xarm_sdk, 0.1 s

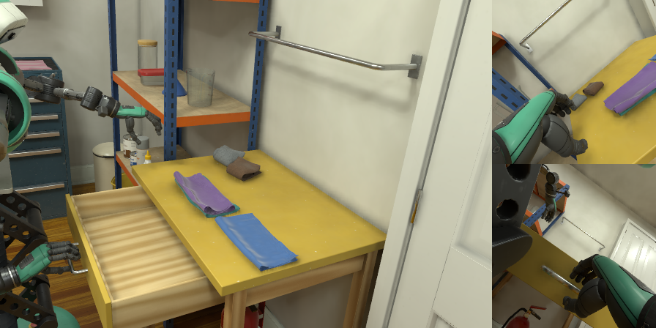R 185 -233 766, 87 13 -48, 47 7 88, 36, tips 15 21 124, 21 72 125, 4 72 125, -13 73 121, -27 75 109. L 500 56 1006, 42 -6 -90, -89 14 -43, 60, tips 15 -9 125, 21 -84 126, 4 -84 125, -12 -85 122, -28 -86 109. Base. Camera 73 -1345 1515, 47 80 -38, 87 -48 7
right.set_servo_cartesian([184.7, -232.5, 766.1, 118.5, 0.2, 98.4])
right.set_gripper_position(320)
right.move_thumb(15.4, 21.2, 124.2)
right.move_index(21.2, 72.1, 125.4)
right.move_middle(4.1, 72.5, 125.4)
right.move_ring(-12.8, 72.8, 121.3)
right.move_little(-27.4, 74.6, 109.3)
left.set_servo_cartesian([499.9, 56.0, 1006.2, -154.6, 0.0, -98.7])
left.set_gripper_position(530)
left.move_thumb(14.8, -9.3, 124.5)
left.move_index(21.0, -84.2, 125.8)
left.move_middle(3.5, -84.1, 125.1)
left.move_ring(-12.4, -84.8, 121.7)
left.move_little(-27.8, -86.5, 108.9)
base.move(0.0, 0.0, 0.0)

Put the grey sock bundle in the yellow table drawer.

right.set_servo_cartesian([180.1, -232.7, 767.5, 118.5, 0.2, 98.4])
right.set_gripper_position(315)
right.move_thumb(15.4, 20.6, 124.2)
right.move_index(21.3, 72.8, 125.5)
right.move_middle(4.1, 72.9, 125.5)
right.move_ring(-12.9, 72.8, 121.3)
right.move_little(-27.2, 74.9, 109.1)
left.set_gripper_position(528)
left.move_thumb(14.9, -9.7, 124.5)
left.move_index(21.0, -84.4, 125.8)
left.move_ring(-12.4, -85.2, 121.7)
left.move_little(-27.7, -86.4, 108.9)
base.move(0.0, 0.1, 0.0)
